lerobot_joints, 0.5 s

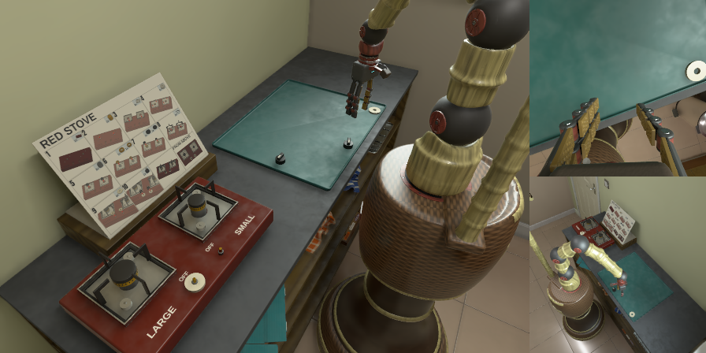R joints 57 1 38 107 2 34 -25, 276 -369 121, 1 2 -100, -55 -83 -2, 62. Torso joints 257. Base. Camera 245 816 816, 24 -70 -67, -95 -31 -2
{"j1.pos": 57.0, "j2.pos": 1.0, "j3.pos": 38.2, "j4.pos": 106.8, "j5.pos": 1.6, "j6.pos": 34.5, "j7.pos": -24.7, "grip.pos": 47, "t1.pos": 256.8, "forward.pos": 0.0, "left.pos": 0.0, "turn_left.pos": 0.0}

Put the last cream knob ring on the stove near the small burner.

{"j1.pos": 68.9, "j2.pos": 13.9, "j3.pos": 34.7, "j4.pos": 91.9, "j5.pos": 0.3, "j6.pos": 39.1, "j7.pos": -41.4, "grip.pos": 47, "t1.pos": 256.8, "forward.pos": 0.0, "left.pos": -0.1, "turn_left.pos": 0.0}
